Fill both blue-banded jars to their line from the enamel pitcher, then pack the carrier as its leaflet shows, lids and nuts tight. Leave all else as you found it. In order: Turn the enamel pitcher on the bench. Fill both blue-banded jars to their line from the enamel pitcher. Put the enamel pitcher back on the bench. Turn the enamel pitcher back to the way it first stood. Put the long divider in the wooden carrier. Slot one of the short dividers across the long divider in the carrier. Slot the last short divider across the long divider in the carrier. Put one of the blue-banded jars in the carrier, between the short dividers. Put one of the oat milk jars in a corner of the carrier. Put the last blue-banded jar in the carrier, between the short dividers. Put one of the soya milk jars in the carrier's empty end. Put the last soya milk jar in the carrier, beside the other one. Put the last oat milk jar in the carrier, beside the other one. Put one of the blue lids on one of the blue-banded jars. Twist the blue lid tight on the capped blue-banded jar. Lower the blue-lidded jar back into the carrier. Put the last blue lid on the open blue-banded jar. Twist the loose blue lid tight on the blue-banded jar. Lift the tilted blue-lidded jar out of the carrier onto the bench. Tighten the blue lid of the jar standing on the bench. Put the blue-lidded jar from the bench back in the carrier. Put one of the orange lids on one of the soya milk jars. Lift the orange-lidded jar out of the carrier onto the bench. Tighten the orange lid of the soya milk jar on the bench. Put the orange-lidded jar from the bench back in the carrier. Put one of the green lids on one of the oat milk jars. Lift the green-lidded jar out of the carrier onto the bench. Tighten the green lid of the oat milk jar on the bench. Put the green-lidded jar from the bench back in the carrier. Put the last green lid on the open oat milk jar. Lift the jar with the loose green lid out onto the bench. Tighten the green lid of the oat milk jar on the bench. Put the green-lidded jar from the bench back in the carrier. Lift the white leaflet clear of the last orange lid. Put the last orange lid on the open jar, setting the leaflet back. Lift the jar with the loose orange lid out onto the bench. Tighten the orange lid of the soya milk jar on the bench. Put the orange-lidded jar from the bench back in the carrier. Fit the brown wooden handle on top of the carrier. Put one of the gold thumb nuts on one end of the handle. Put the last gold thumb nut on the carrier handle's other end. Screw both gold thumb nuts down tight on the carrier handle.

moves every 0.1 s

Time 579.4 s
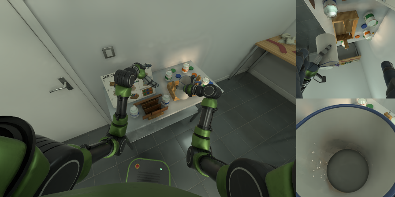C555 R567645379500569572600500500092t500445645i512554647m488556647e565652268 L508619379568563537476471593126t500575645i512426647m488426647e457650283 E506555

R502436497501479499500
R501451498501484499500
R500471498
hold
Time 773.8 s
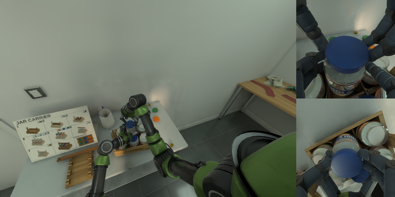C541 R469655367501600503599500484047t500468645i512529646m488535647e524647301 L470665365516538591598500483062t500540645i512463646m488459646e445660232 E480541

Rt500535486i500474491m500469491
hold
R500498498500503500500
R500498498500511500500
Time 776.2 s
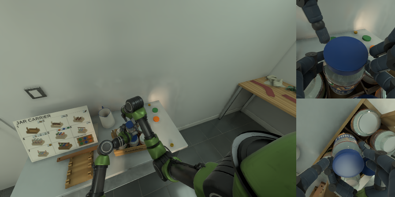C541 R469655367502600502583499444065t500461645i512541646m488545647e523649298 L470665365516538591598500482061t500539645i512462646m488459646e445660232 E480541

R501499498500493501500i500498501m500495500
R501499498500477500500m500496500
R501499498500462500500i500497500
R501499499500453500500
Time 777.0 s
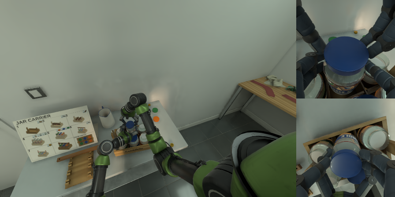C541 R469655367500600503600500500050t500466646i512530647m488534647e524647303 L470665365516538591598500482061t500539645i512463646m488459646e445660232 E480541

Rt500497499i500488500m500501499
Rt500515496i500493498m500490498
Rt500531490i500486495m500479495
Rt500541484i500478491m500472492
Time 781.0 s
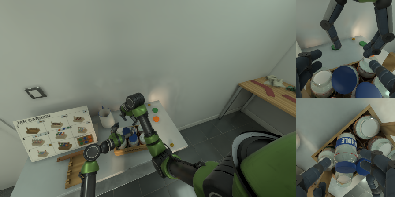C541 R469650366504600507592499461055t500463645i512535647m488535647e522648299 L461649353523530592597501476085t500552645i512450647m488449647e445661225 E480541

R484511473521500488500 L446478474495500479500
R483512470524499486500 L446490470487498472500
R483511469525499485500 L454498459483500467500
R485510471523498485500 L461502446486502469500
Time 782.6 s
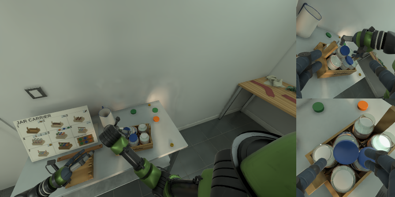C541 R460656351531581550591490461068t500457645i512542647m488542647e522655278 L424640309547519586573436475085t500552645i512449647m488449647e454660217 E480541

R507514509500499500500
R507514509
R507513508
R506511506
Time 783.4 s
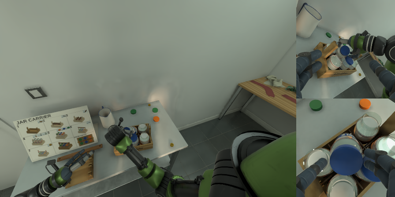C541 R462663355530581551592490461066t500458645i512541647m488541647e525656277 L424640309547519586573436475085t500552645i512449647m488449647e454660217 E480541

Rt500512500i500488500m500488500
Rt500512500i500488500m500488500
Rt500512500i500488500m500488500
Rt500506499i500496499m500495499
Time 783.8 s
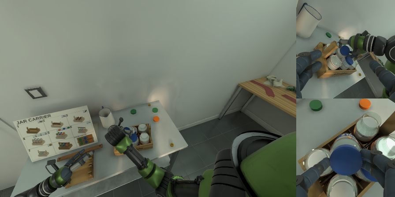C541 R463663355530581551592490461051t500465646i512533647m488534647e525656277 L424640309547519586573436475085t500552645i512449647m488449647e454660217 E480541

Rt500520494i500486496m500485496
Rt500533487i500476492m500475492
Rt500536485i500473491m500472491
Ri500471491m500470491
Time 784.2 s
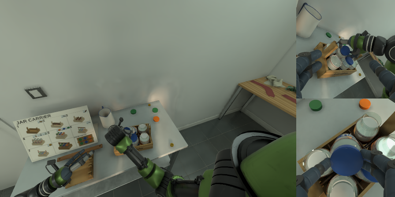C541 R463664355530581550592490461048t500468645i512533646m488534647e525656277 L424640309547519586573436475085t500552645i512449647m488449647e454660217 E480541

hold
hold
R501498498
R502496498499500500500
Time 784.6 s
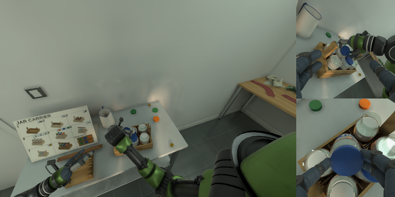C541 R463664355530581550591490461048t500468645i512533646m488534647e525656277 L424640309547519586573436475085t500552645i512449647m488449647e454660217 E480541

R503492500495500503500
R504487503490500506500
R506484507487499508500
R507485509486500509500
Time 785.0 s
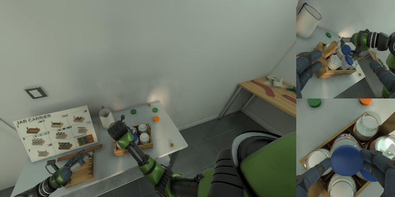C541 R464661356526587543592491462048t500468644i512533647m488534647e524655280 L424640309547519586573436475085t500552645i512449647m488449647e454660217 E480541

R507485510485500509500
R508487510485500509500
R508488511485500509500
R509490512485500509500
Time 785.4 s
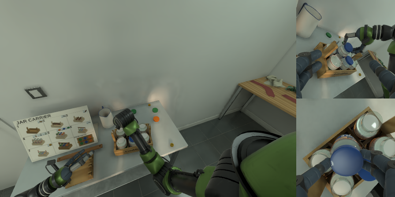C541 R466657360516595527593495463048t500468644i512533647m488534647e523653287 L424640309547519586573436475085t500552645i512449647m488449647e454660217 E480541

R509491514485500509500
R510492515485500509500
R511494515485500509500
R510494514486500508500
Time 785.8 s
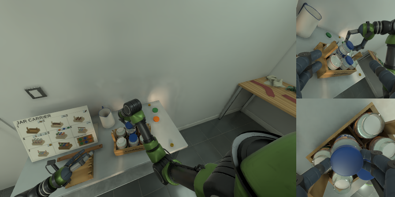C541 R468655364505599509593498464048t500468644i512533646m488534647e523650296 L424640309547519586573436475085t500552645i512449647m488449647e454660217 E480541

R508496509490500506500
hold
R502498500
hold
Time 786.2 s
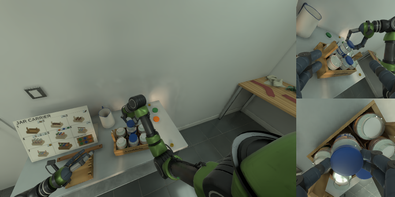C541 R470655367500600500593500464048t500468644i512533646m488534647e524648300 L424640309547519586573436475085t500552645i512449647m488449647e454660216 E480541

hold
hold
L501500499
R501496499 L501501500
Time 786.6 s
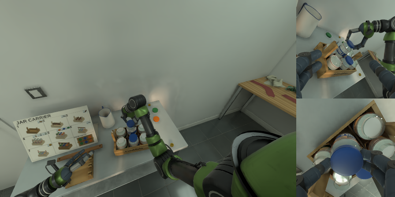C541 R470655367500600500593500464048t500468644i512533646m488534647e524648300 L424640309547519586573436475085t500552645i512449647m488449647e454660216 E480541

R501486499 L501508506501497504500
R501474499 L500518515503493508500
R501461499 L499534528504488515500
R500455500 L498547538506484521500
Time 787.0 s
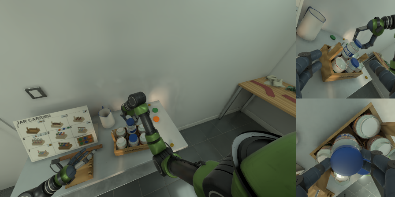C541 R470649367500600500593500464048t500468644i512533646m488534647e522646303 L423646314539520590579442479085t500552645i512449647m488449647e455660215 E480541

R495456504502496499500 L497556545506482526500
R488465511505490497500 L496560548506481530500
R476480521507481495500 L496561547504481532500
R465493528508474494500 L496559544503482532500
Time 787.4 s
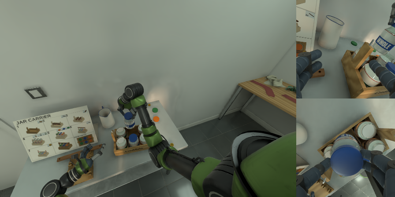C541 R466637370503600505596499473048t500468644i512533646m488534647e516640310 L421665330512522597596472494085t500552645i512449647m488449647e454660212 E480541

R455502528507469495500 L496548536502486527500
R449505522506467498500 L497536526501490521500
R446507509504467501500 L498520514500494512500
R446509497502469502500 L500508505500497506500
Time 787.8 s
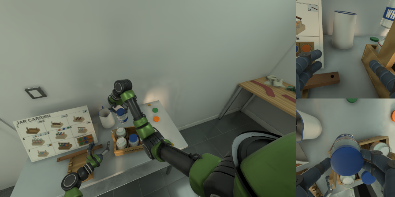C541 R450639379504599513599495510048t500468644i512533646m488534647e508630315 L420680340493521598600498507085t500552645i512449647m488449647e452660211 E480541

R447511485500471502500
R449514478499474501500 L501499499
R452520474498476501500
R456525473498477500500
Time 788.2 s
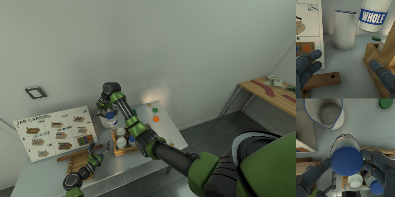C541 R432644373499599512591496542048t500468644i512533647m488534647e500625315 L420680341492520598600500508085t500552645i512449647m488449647e452660212 E480541

R461531473496479499500
R467535473495480498500
R476540474493484497500t500533488m500469490
R484540477493487496500 L501499499
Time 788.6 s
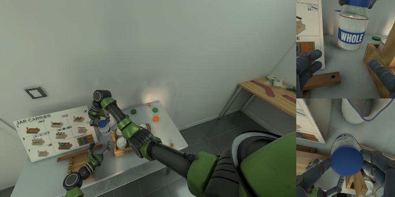C541 R419657364499600506578497562048t500468645i512533646m488534647e494621313 L420680341492521598600500508085t500552645i512449647m488449647e452660212 E480541

R492536485494492497500
R497530492
R501522497
R502516499
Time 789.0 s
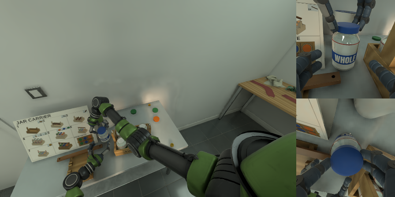C541 R417669360502600501573498568048t500468645i512533646m488534647e492620313 L420680341492521598600500508085t500552645i512449647m488449647e452660212 E480541

R502508499
hold
hold
hold
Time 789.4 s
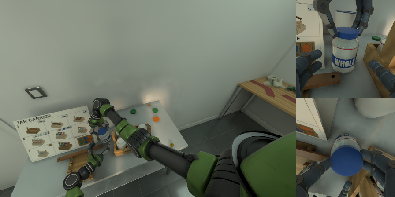C541 R417671361502600501573498568048t500468645i512533646m488534647e492620313 L419680341492521598600500508085t500552645i512449647m488449647e452660212 E480541

hold
hold
L500501508
L499503517
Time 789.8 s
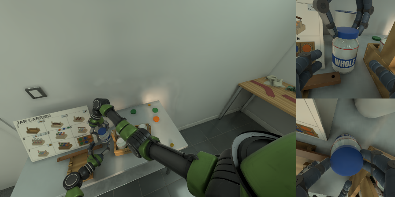C541 R417671361502600501573498568048t500468645i512533646m488534647e492620313 L419680342492521598600500508085t500552645i512449647m488449647e452660212 E480541

L499504525
L499505528
L499505528
L499505526
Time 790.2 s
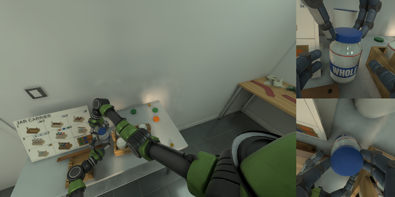C541 R417671360502600501573498568048t500468645i512533646m488534647e492620313 L419682351492520598600500508085t500552645i512449647m488449647e447661220 E480541

L499504523
L499504520t500495500i500504500m500504500
L500502514t500487500i500512500m500512500
Lt500487500i500512500m500512500
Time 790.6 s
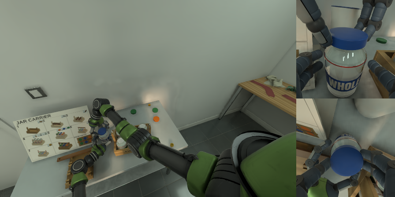C541 R417671360502600501573498568048t500468645i512533646m488534647e492620313 L418684358492520598600500508076t500547645i512453647m488453647e444661226 E480541

Lt500488500i500512500m500512500
Lt500499500i500501500m500501500
Lt500487498i500511499m500510499
Lt500473494i500521497m500521497
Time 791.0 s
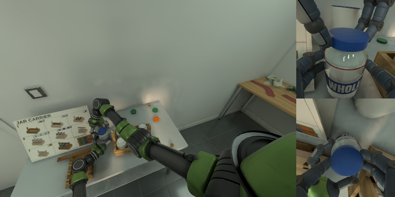C541 R417671360502600501573498568048t500468645i512533646m488534647e492620313 L418684359492521598600500508066t500541645i512457647m488458647e444661226 E480541

Lt500463488i500530494m500530494
Lt500464489
Lt500464488i500531493m500531493
R501500499500501500500 Lt500464489i500532493
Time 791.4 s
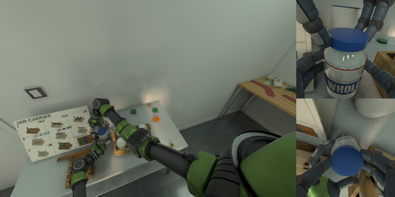C541 R417671360502600501574498568048t500468645i512533646m488534647e492620313 L418684359492521598600500509064t500539645i512458646m488458646e444661226 E480541

R501499499500509500500
R501498500500519500500
R501498500500526500500
R501499500500529500500
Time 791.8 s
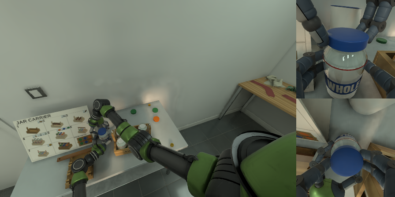C541 R417671360502600500584498555048t500468645i512532646m488534647e494623311 L418684359493521598600500507063t500538644i512458647m488458647e444661226 E480541

R501499499500530501500
R502499499500529501500
R502499499500522501500
Ri500477493m500467489
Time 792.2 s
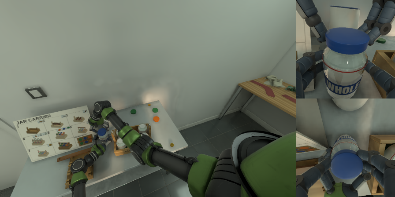C541 R417670361502600500596498526045t500468645i512527645m488534646e496628308 L418684358493520598600500507063t500538644i512458646m488458647e444661226 E480541

R501500498500505500500
Ri500480494
hold
R501501497t500526492i500485496m500475493
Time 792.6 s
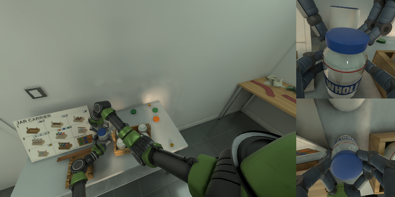C541 R417670361502600500597498523045t500468644i512526645m488534646e496628308 L418684358493520598600500507063t500538644i512458646m488458647e444661226 E480541

Rt500509498i500495499m500491499
Rt500499500i500501500m500501500
Rt500498500i500502500m500502500
Rt500497500i500503500m500503500
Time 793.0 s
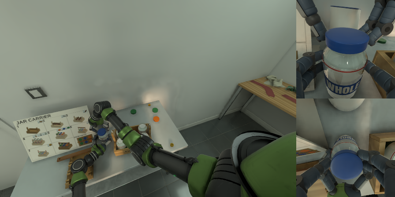C541 R417671361502600500597498523050t500466645i512529646m488536647e496628308 L418684358493520598600500507063t500538644i512458646m488458647e444661226 E480541

R502501497t500497500i500503500m500504500
Rt500494500i500509500m500504500
Rt500494501i500509500m500501500
Rt500497501
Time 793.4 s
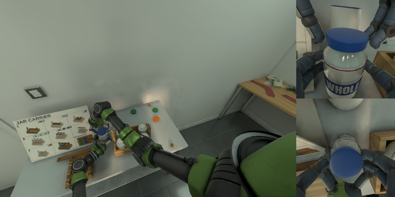C541 R417671361502600500597498522061t500460645i512537646m488540647e497629307 L418684359492521598600500508063t500538644i512458647m488458647e444661226 E480541

Ri500503501
Ri500500501
R501497499
R501495499t500504500i500496500m500496500
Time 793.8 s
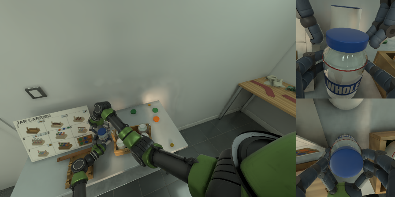C541 R417671361502600500597498522063t500460646i512540647m488539647e497629307 L418684359492521598600500508063t500538644i512458647m488458647e444661226 E480541

R501495499t500512500i500488500m500488500
Rt500512500i500488500m500488500
Rt500512500i500488500m500497500
Rt500507498i500496499m500495499
